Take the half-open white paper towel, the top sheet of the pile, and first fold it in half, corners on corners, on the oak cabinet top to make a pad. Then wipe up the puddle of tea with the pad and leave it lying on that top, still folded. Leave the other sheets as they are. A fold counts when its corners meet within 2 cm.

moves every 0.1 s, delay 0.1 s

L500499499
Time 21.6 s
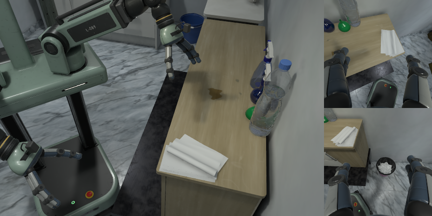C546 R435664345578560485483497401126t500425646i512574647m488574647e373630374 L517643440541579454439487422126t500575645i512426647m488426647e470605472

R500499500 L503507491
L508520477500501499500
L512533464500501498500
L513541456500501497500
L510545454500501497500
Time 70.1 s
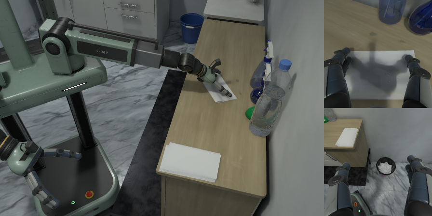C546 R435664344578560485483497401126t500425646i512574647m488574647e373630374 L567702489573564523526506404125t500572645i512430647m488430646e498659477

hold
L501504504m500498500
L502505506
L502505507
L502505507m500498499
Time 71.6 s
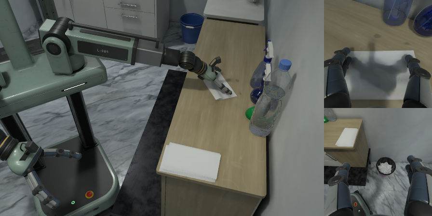C546 R435664344578560485483497401126t500425646i512574647m488574647e373630374 L568702493573564523526506404125t500572645i512430647m488430646e499659480

L502505508
L502505508
L502505508
L502505508m500497499
L502505508
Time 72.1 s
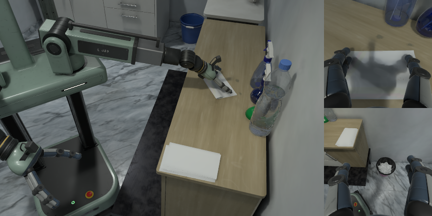C546 R435664344578560485483497401126t500425646i512574647m488574647e373630374 L569702495573564524526506404125t500572645i512430647m488430647e499659482

L502505508
L502505509
L502505509
L501505509
L501505508
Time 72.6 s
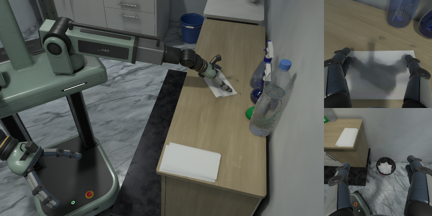C546 R435664344578560485483497401126t500425646i512574647m488574647e373630374 L569702497573564524526506404125t500572646i512430647m488430647e500659483

L501505508m500497498
L502505508
L502505509
L502505509
L502505509t500494501
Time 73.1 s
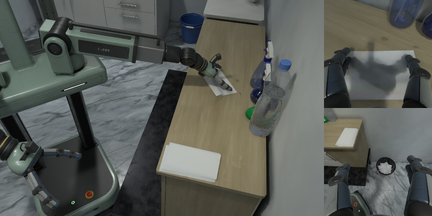C546 R435664344578560485483497401126t500425646i512574647m488574647e373630374 L569702499573564523526505404125t500572645i512430647m488430646e500659485

L502505509
L502505509m500497500
L502504509501499500500t500494502
L502505509m500498500
L502505509
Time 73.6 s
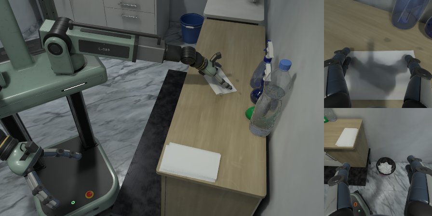C546 R435664344578560485483497401126t500425646i512574647m488574647e373630374 L570702502573564524526506404125t500571645i512430647m488429646e501659487

L502505509t500494502
L502505509
L502505510
L502505510
L502505510
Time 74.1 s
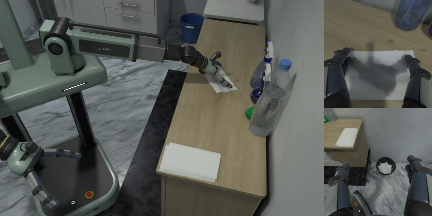C546 R435664344578560485483497401126t500425646i512574647m488574647e373630374 L570702504574563524527506404124t500571645i512430647m488430646e501659489

L502505511
L502505511
L502505511m500499500
L502505511
L503505511
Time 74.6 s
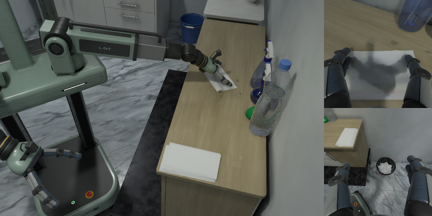C546 R435664344578560485483497401126t500425646i512574647m488574647e373630374 L571702507574563524527506404124t500571645i512430647m488430647e501659491

L503505512m500498500
L503505512
L503505513
L503505512
L502505510t500495502m500497499
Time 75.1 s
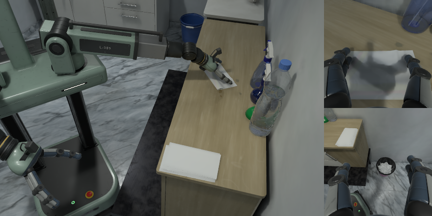C546 R435664344578560485483497401126t500425646i512574647m488574647e373630374 L571702510574563524527506404123t500571645i512430647m488431647e502659494

hold
hold
hold
hold
hold
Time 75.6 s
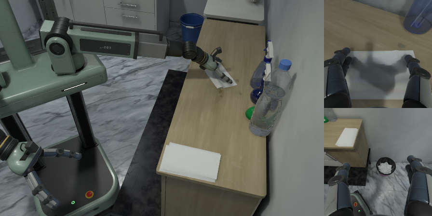C546 R435664344578560485483497401126t500425646i512574647m488574647e373630374 L572702512574563524527506404124t500571646i512430647m488431647e502659495

L501494503m500496499
L501484502500499501500
L500481497500493501500
L498483491500487501500t500501500m500501500
L497489490500487501500t500504499m500502500
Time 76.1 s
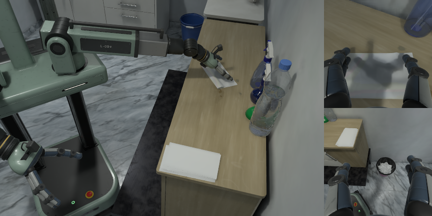C546 R435663345578560485483497401126t500425646i512574647m488574647e373630374 L572699512572564526530506405121t500567647i512430647m488427646e503656495

L498494493t500504498m500502500
Lm500501500
L500498499500498500500
L500499499t500501500
hold
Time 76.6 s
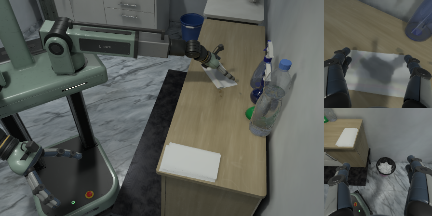C546 R435663345578560485483497401126t500425646i512574647m488574647e373630374 L571697510569565533539506408124t500571645i512430647m488430646e504654489

hold
L498498497501495500500t500494500i500506500m500506500
L498497494501491500500t500488500i500512500m500513500
L497496491500487501500t500489500i500512500m500512500
L498496489500485501500t500492500i500511500m500512500
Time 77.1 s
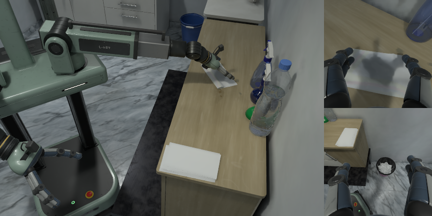C546 R435664345578560485483497401126t500425646i512574647m488574647e373630374 L571696509567565537544507410107t500563646i512439647m488439647e505654487

L497496489500485501500t500495500i500511500m500512500
L497496489500485501500t500495500i500512500m500512500
L497496490500485501500t500494500i500511500m500511500
L497496490500484501500t500493500i500505500m500505500
L498496490500484502500t500492500i500505500m500504500
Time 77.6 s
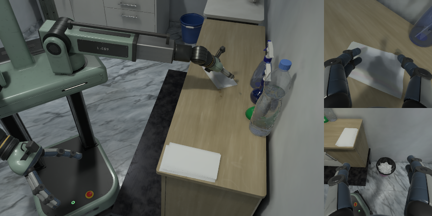C546 R435664345578560485483497401126t500425646i512574647m488574647e373630374 L570695506557566550561507421081t500553646i512455647m488455647e510653478

L498496489500484502500t500491500
L498496489500485502500t500500499m500503500
L497496489500485501500t500493499i500509499m500510499
L497497490500485501500t500497500i500501500m500501500
L498498491501485501500t500499500i500501500m500499500
